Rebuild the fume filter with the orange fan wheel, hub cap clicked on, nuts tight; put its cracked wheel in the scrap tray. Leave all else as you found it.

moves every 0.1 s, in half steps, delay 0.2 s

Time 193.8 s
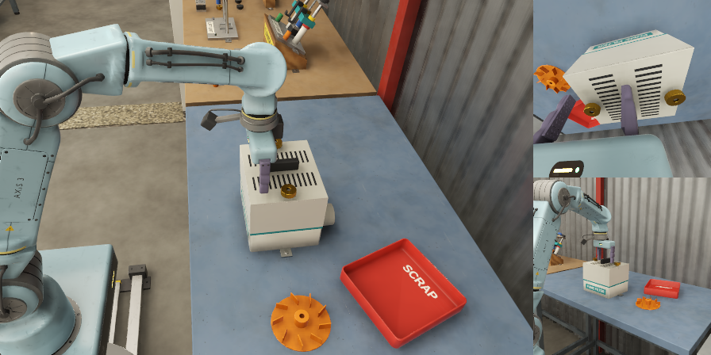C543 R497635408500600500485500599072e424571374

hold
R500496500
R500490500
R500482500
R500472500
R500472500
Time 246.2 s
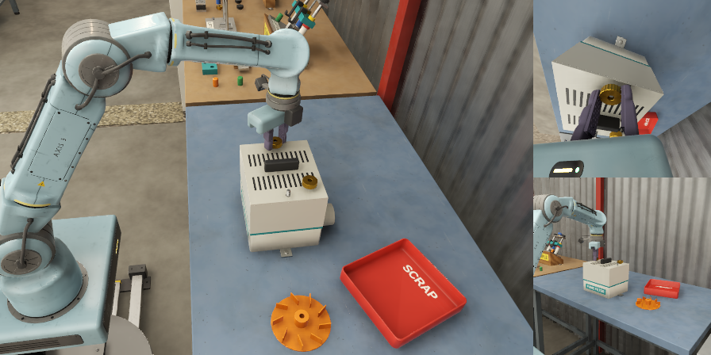C543 R508640432500600499560501580028e433579404

R487500501503394499500
R487500499503394499500
R489500495502392501500
R488500492503394502500
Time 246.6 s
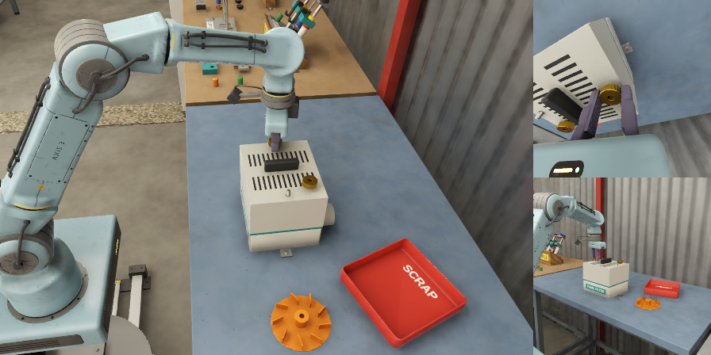C543 R505640433500600499484501599028e432577400

R491500492503398502500
R492500490502398501500
R496500488502398501500
R499500487502398501500
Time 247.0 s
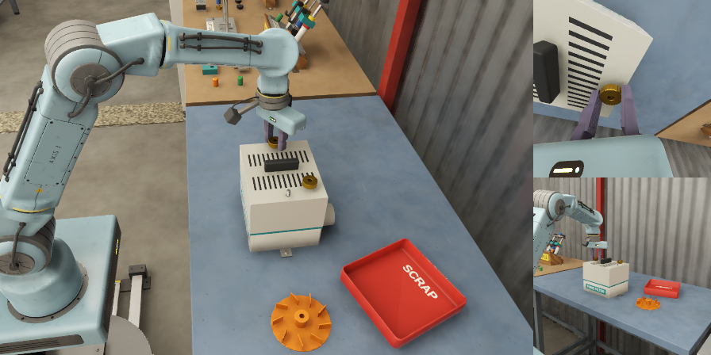C543 R503640432501600499417501556028e431576395

R500500488502398501500
R503500488501398503500
R505500489501398503500
R508500488501396503500
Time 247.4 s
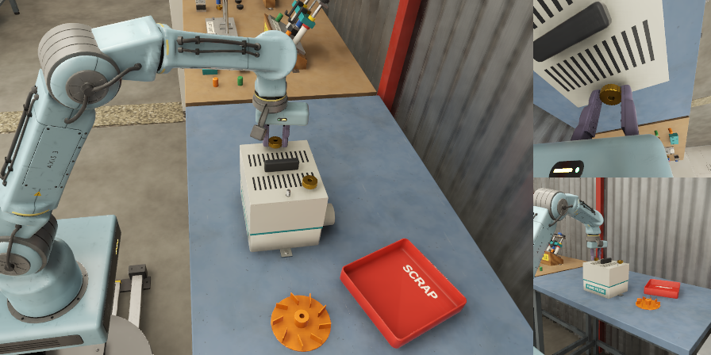C543 R502639429501600500402501483028e432576390

R508500491501396503500
R512500493502400501500
R510500495500420500511
R507500497500458500500
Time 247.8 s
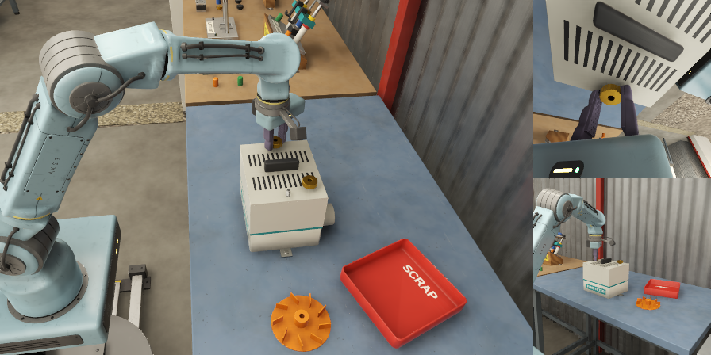C543 R504639427500600500442500418028e435577386

R503500499502488501500
hold
hold
hold
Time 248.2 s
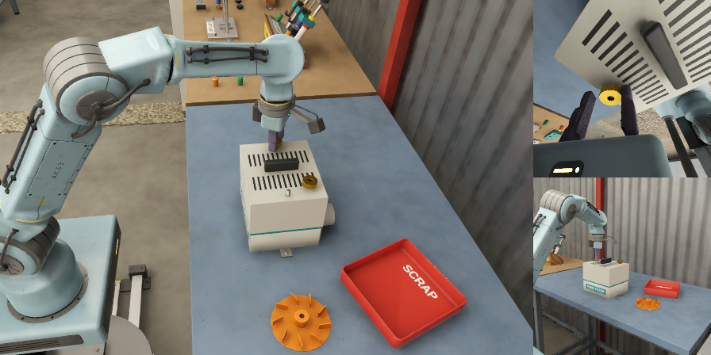C543 R505639426500600500468500405039e436578385

R493500503500544500500
R486500503499588502500
R485500505497600501500
R490500508498598499500
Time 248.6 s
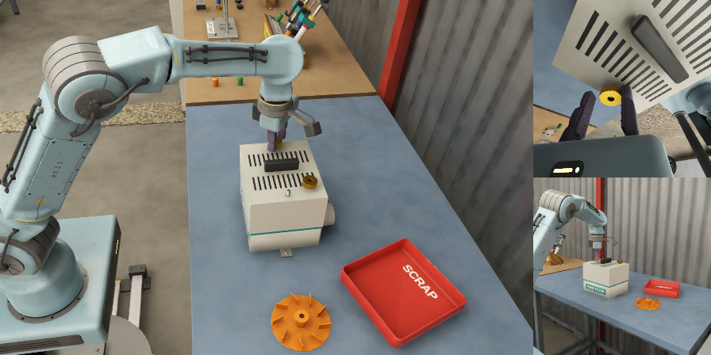C543 R503639427499600500439500421039e434577386

R492500512500598500500
R495500516500600500500
R497500515500602500500
R499500516500604500500
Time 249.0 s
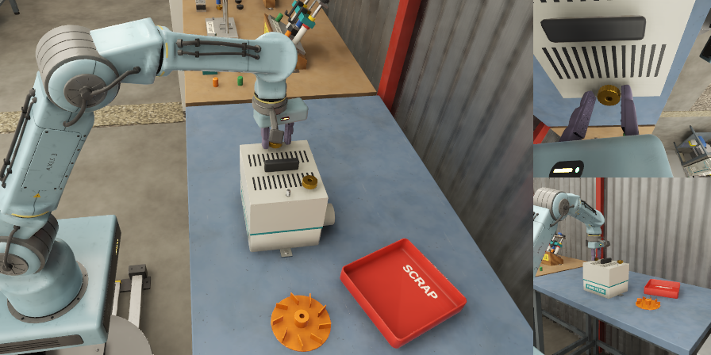C543 R502640429500600500400500494039e431575391

R503500514499600502500
R507502514499602502500
R510500514498602499500
R512500510498602499500
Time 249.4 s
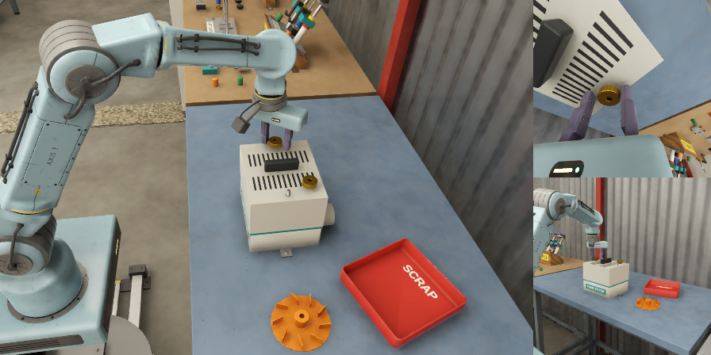C543 R502640432500600500419499559039e431576396

R513500509499604502500
R516500505499606502500
R515500503500606500500
R517500499500608500500
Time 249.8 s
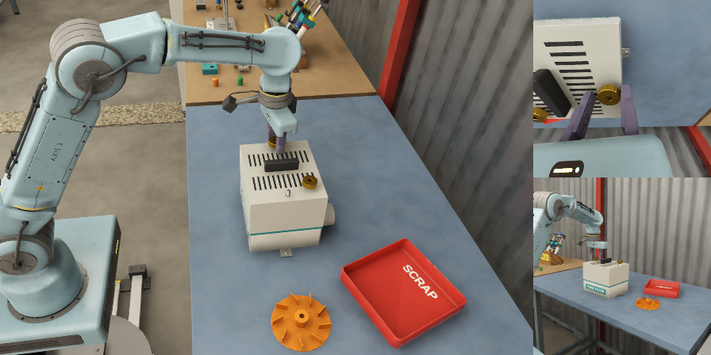C543 R506639434500600500495500600039e432578401

R516500494500610500500e508508513
R514502493500608500500e507506512
R512500489499612502500
R510500488499612502500
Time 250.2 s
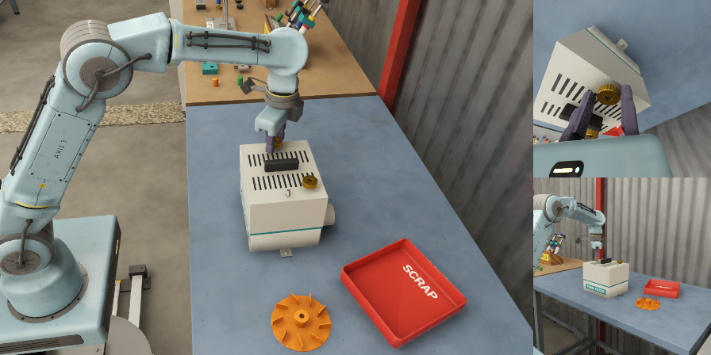C543 R509639433500600500571500570039e433579404

R508500484498610499500
R504500483498612499500
R501500484500612500500
R498500484500608500500
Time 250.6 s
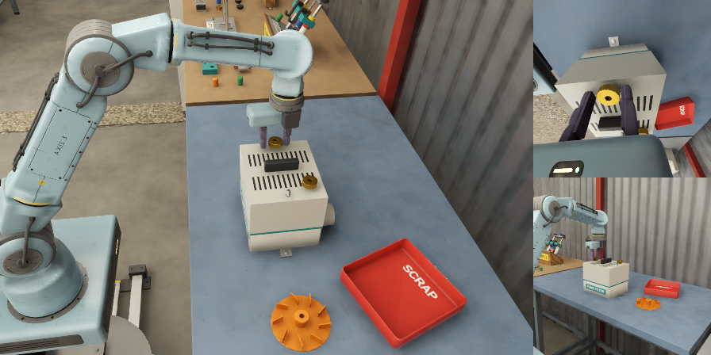C543 R510639430500600500600500503039e433580408

R493500486500608500500
R489500488500606500500
R489500491500588500461
R493500496500548500500
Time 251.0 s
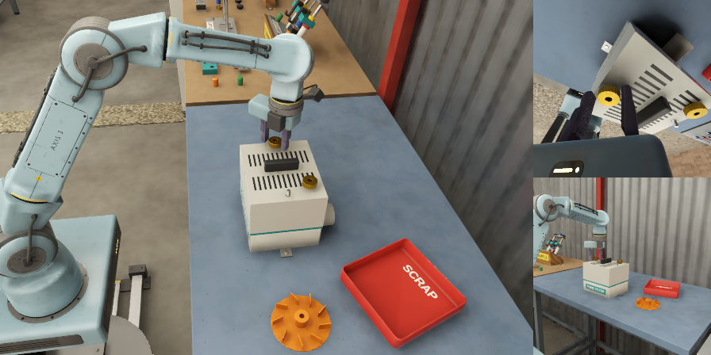C543 R509640427500600500570500429039e430579411

R498500499
hold
hold
hold
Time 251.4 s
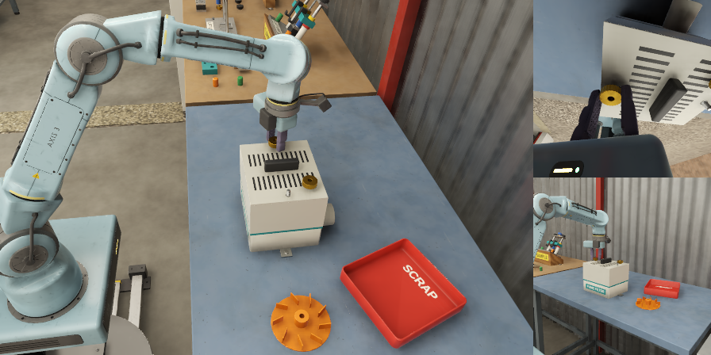C543 R508640427499600500554501416028e429579413

R504498498498484499500
R507498504498442499500
R509498508500406500500
R508498510501392498500
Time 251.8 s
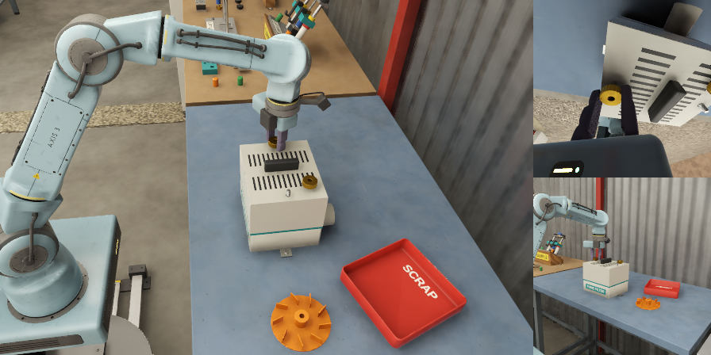C543 R508640427499600500569501427028e429579412

R507498512501390498500
R502498511501390498500
R500498512501394498500
R497498512501392498500
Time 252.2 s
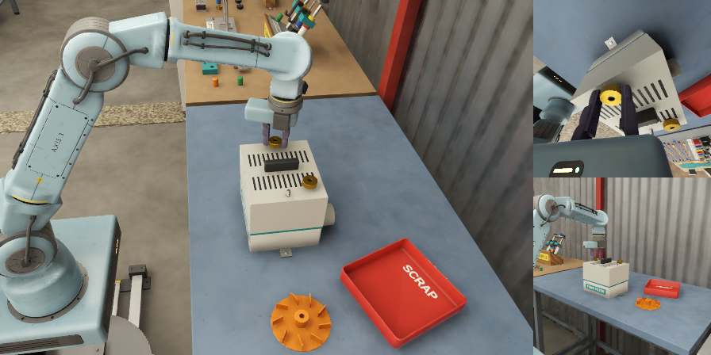C543 R509640430499600500600501500028e432579408

R495498511503394499500
R492498509503392499500
R490498508503392499500
R490498505502394501500
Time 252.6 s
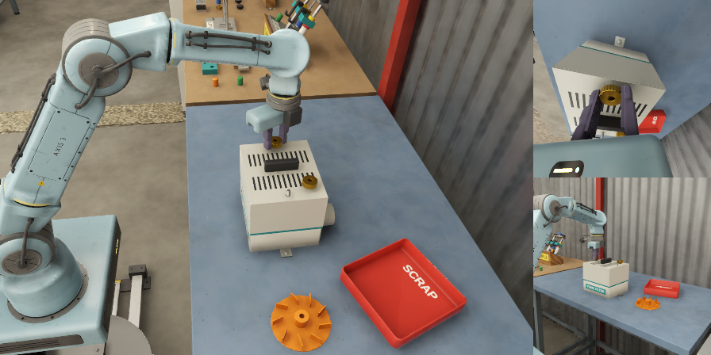C543 R508639432500600499560501580028e432579405

R489498502502394501500
R488498500503392499500
R488498497503394499500
R489498495502392501500
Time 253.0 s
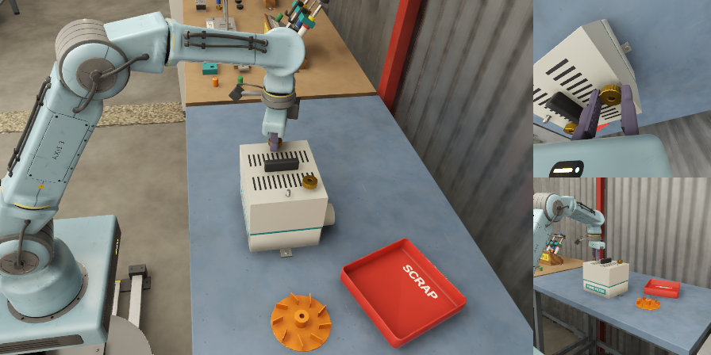C543 R506639433500600499494501600028e432578401

R490498493502396501500
R491498492502398501500
R495498490502398501500
R496498488502398501500
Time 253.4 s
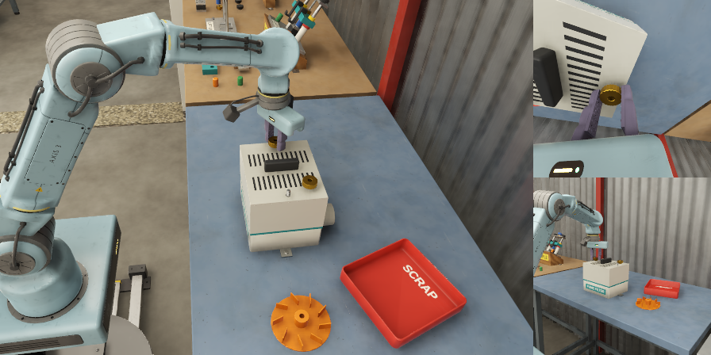C543 R503639432500600499424501565028e431576396

R499498487502400501500
R500498488502398501500
R503498488501398503500
R505498489501396503500
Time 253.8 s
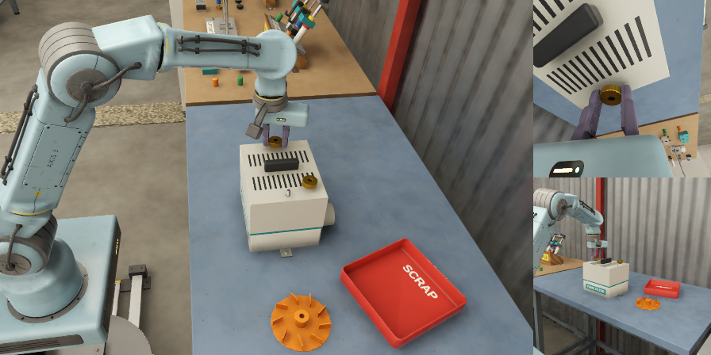C543 R502639429501600499402501483028e431576391

R508498488501398503500
R509498489501398503500
R510498492501398503500
R509498494501418503511
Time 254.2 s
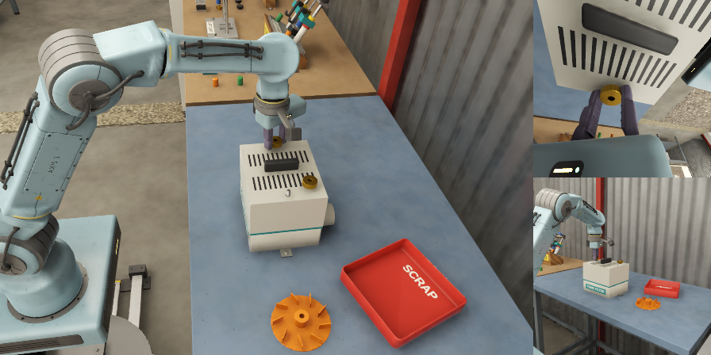C543 R504639427501600500435500424028e434577387

R505498496502460501500
hold
R499502502499498502500
hold
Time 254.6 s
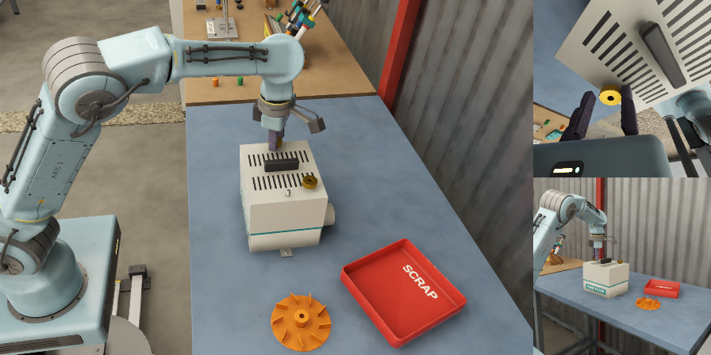C543 R505639426500600500468500405039e435577385

hold
R494500501500544500500
R487500501500588500500
R485500505500600500500
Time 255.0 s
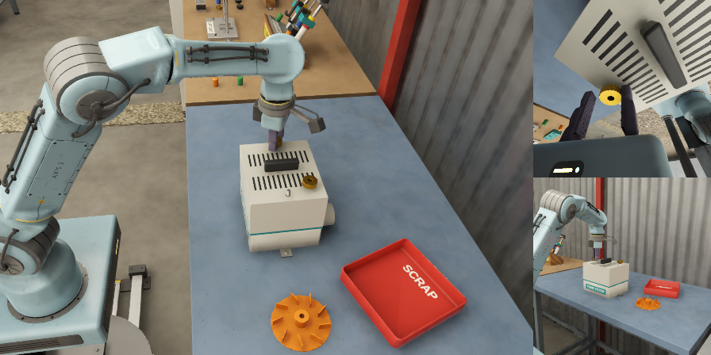C543 R504639426500600500455500411039e435577386

R489500510500600500500
R491500513499598502500
R495500516499600502500
R499500516498600499500
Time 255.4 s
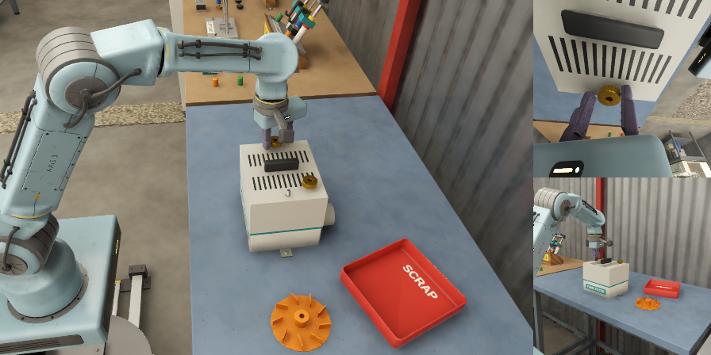C543 R502639428499600500406500466039e431576390

R502500516498602499500e499502516
R503500514500604500500
R507502512500604500500
R508500513499600502500
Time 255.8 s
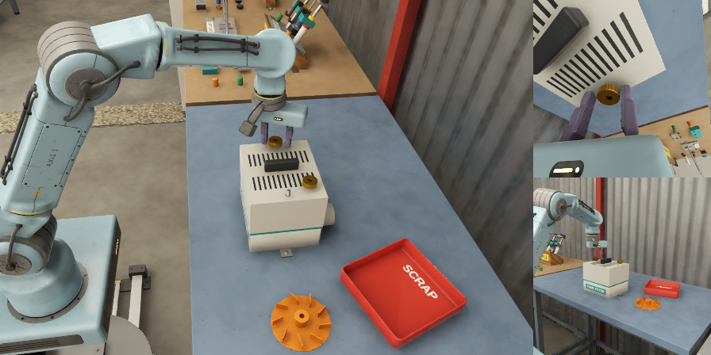C543 R502639431500600500409500542039e431576394

R511500512499600502500
R515500507500606500500
R516498505498606499500
R516500501499606502500
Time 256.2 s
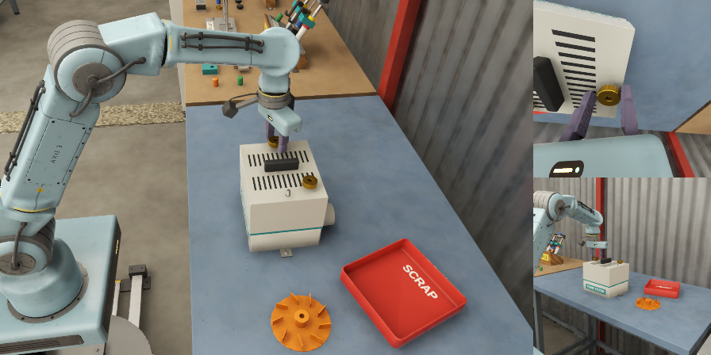C543 R504639434500600500466500594039e432577399

R517502499499606502500
R515500495500610500500
R513500494500612500500
R512500489500612500500
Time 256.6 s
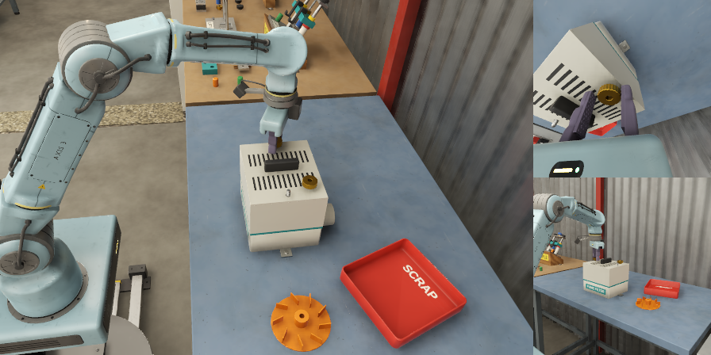C543 R508639433500600500545500589039e433579403

R511500486499612502500
R508500484499610502500
R505502484498612499500
R498500484498610499500
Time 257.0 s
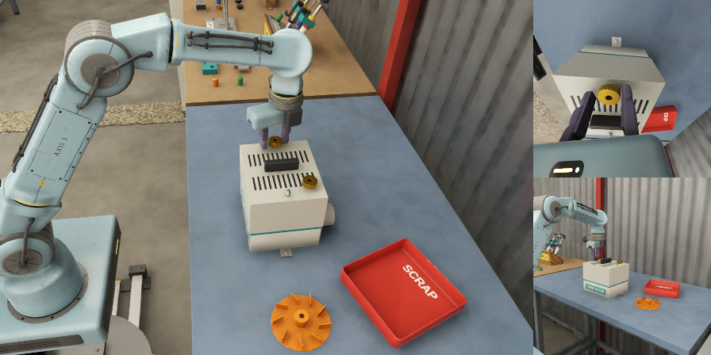C543 R510639431499600500597501524039e433580407

R494500487500606500500
R496498488500582500461
R497500493500540500500
R498500499
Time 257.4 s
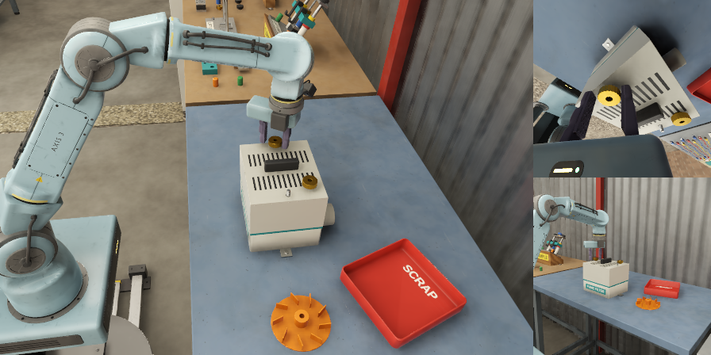C543 R510639428500600500587500451039e431580410

hold
hold
hold
R504500500500474500500
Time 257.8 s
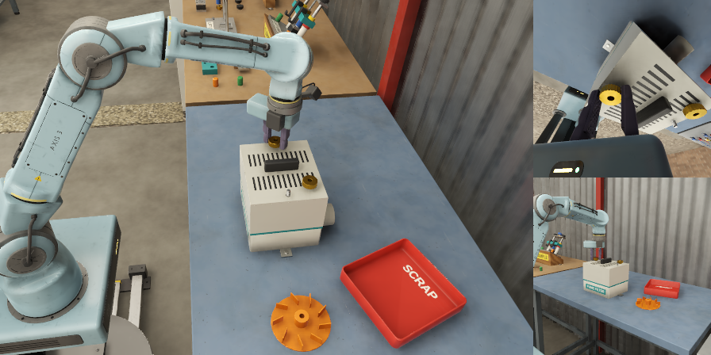C543 R509639428499600500585501447028e430579410

R505500508501428498500
R504500512501398498500
R501500513500390500500
R500500512500390500500
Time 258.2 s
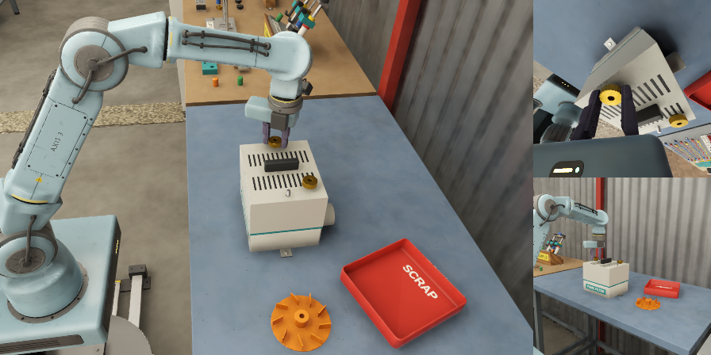C543 R509639429500600500599500489028e431579408

R495500511501394498500
R493500510501392498500
R492500509502394501500
R491500506502392501500
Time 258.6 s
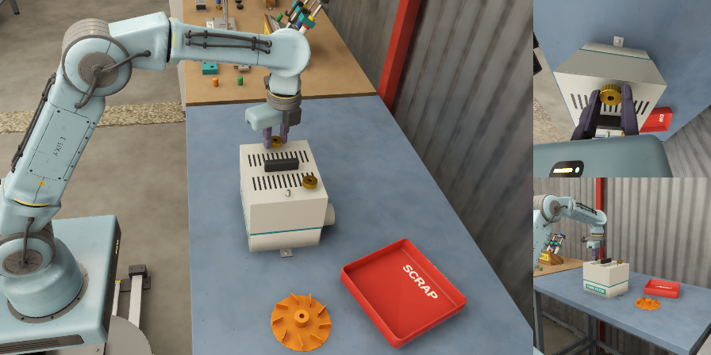C543 R509639432500600499575501566028e432579405

R488500504503392499500
R487500501503394499500
R488500500503394499500
R488500497503392499500
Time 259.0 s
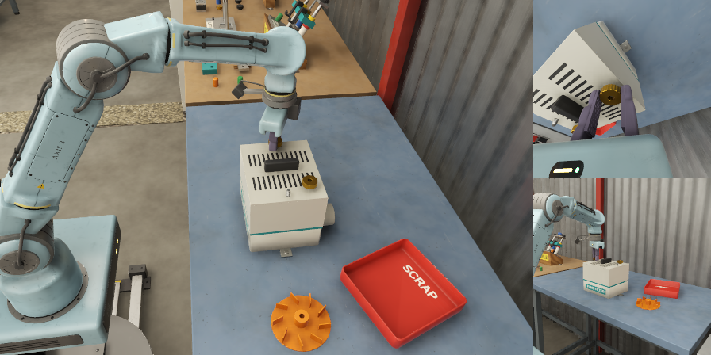C543 R506639433500600499504501600028e432578401

R490500493503394499500
R491500492502396501500
R492500490502398501500
R495500490502400501500
